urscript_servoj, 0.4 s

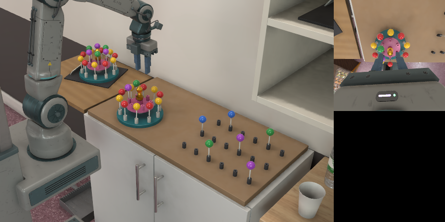R joints -2 5 -8 115 3 58 -13, 462 -33 220, 4 2 -100, 10 -100 -2, 36. Torso joints 460. Base. Camera -565 -1136 976, 61 58 -53, 69 -72 1
servoj([-0.0329, 0.0947, -0.1383, 2.0014, 0.0442, 1.0087, -0.2249])
rq_move(172)
set_torso([0.460])
set_base([0.000, 0.000, 0.0000])

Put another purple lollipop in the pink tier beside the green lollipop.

servoj([0.1304, 0.1947, -0.2323, 1.9082, 0.0833, 1.0215, -0.4759])
set_base([0.000, 0.000, -0.0001])
